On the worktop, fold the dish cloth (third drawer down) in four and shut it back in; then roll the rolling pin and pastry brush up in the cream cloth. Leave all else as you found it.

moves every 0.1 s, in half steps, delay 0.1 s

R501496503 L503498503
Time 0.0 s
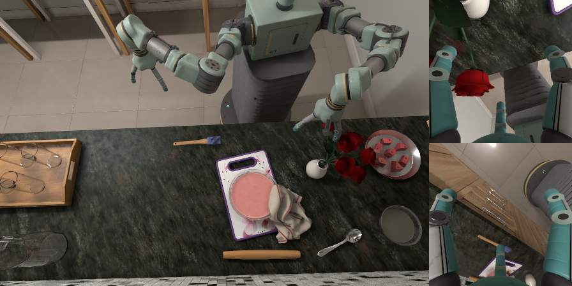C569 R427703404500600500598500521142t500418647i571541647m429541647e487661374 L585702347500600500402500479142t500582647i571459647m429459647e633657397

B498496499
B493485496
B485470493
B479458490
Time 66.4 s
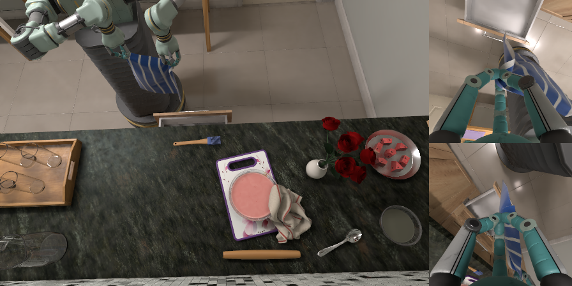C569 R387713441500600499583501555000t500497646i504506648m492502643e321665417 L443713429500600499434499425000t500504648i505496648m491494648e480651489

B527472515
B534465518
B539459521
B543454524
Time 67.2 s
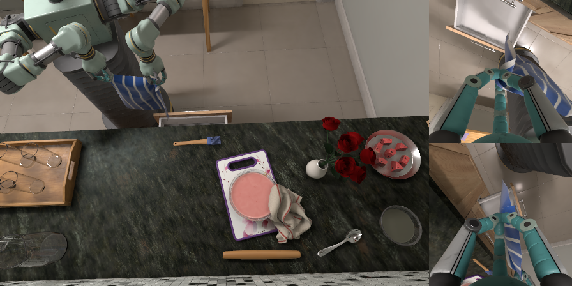C569 R369713405500600500576500565000t500497646i504506648m492502643e308665373 L427713401500600500444500417000t500504648i505496648m491494648e456651465

B547451526
B544455524
B539459522
B533464519
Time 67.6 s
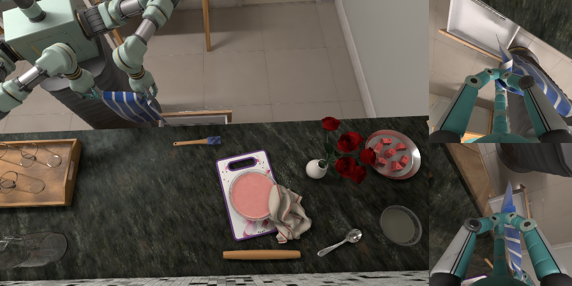C569 R363713387500600500571500570000t500497646i504506648m492502643e304665354 L421713386500600500449500414000t500504648i505496648m491494648e447651454

B527471515
B521478511
B513486507
hold
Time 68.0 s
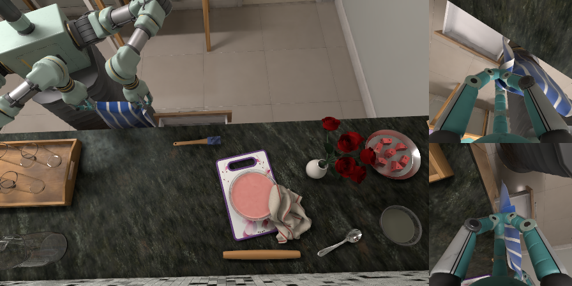C569 R359713375500600500569500573000t500497646i504506648m492502643e302665338 L417713376500600500453500412000t500504648i505496648m491494648e440651445

hold
hold
hold
hold
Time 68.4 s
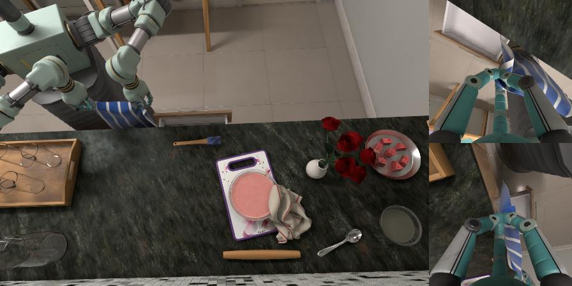C569 R359713376500600499568501573000t500497646i504506648m492502643e302665336 L417713377500600499453499412000t500504648i505496648m491494648e439651444

hold
hold
hold
hold
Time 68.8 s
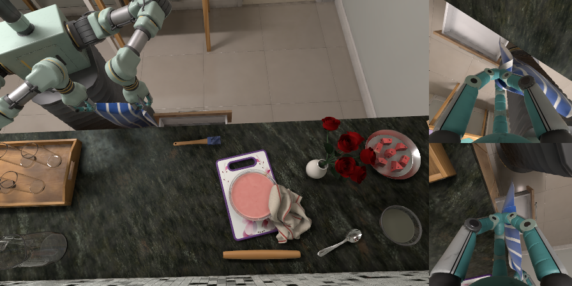C569 R359713374500600500568500573000t500497646i504506648m492502643e301665336 L417713376500600500453500412000t500504648i505496648m491494648e439651443

hold
hold
R496498499
R497498497 L496498499
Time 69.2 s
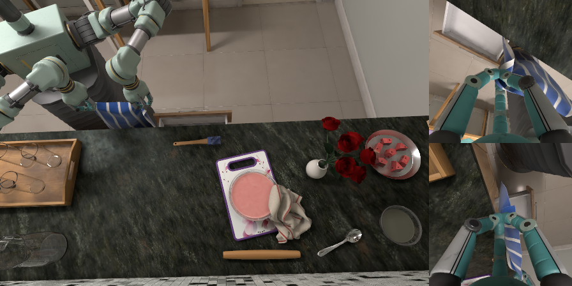C569 R359713375500600500568500573000t500497646i504506648m492502643e302665336 L417713377500600500453500412000t500504648i505496648m491494648e439651444

R497500490 L497498490
R498500478498500499500 L498500478498500499500
R500504452 L500504451
R500506425496500500500 L501506423496500500500
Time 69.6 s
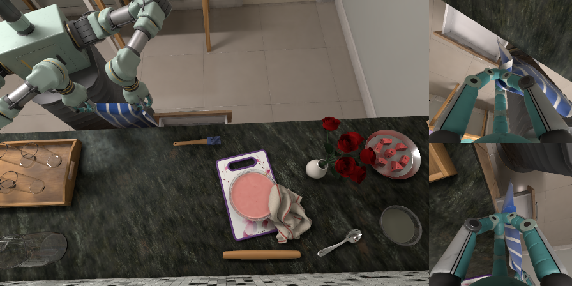C569 R359714373500600499568500573000t500497646i504506648m492502643e301665336 L417713375500600499453500412000t500504648i505496648m491494648e439651442

R503510396494500500500 L503510394494500500500
R503514374492502499500 L503512374492500499500
R505514362492502499500 L505514362490500498500
R504516360490502498500 L504516360489502500500
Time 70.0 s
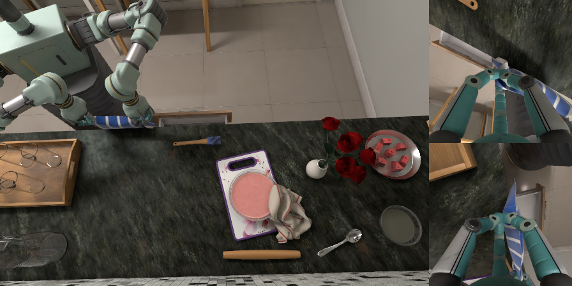C569 R360716357500600497569502573000t500497646i504506648m492502643e296665334 L418715358500600497453497412000t500504648i505496648m491494648e436651431

R503516361489500500500 L503516361487502499500
R504516366487500499500 L504518366487502499500
R502518370487500499500 L504518370487500499500
R501518373487500499500 L503520374486500499500
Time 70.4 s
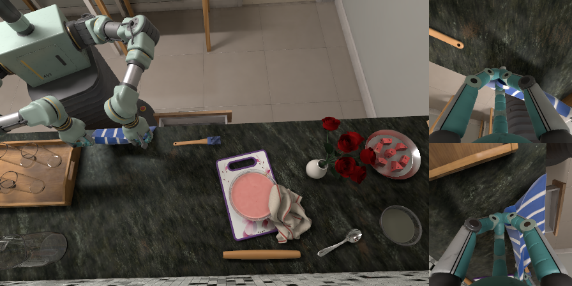C569 R361718335500600492569506572000t500497646i504506648m492502643e292665332 L419718336500600491452492413000t500504648i505496648m491494648e429654414

R499522377486500499500 L501520378486500499500
R499522383486500499500 L499520383486500499500
R499520400487500499500 L499520400487500499500
R498518424489500500500 L497520426490500498500
